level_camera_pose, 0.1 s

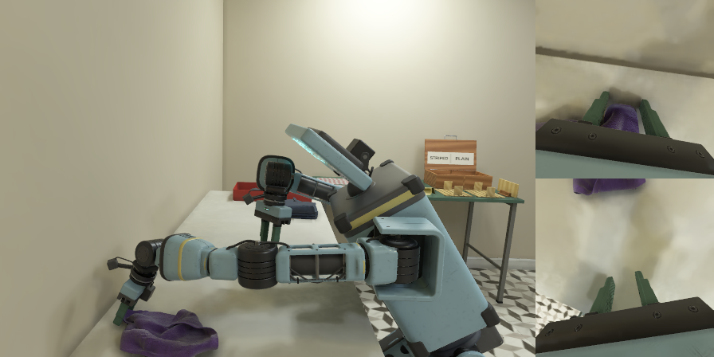R 13 398 1068, -10 99 -8, -63 0 78, 36. L -385 580 981, -43 90 5, 13 1 99, 54. Base. Camera 597, 0 19 98, 100 -3 0
R503599517490599492437500578036 L404645495457590505513501599054 B500500500

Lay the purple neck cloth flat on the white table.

L404647495
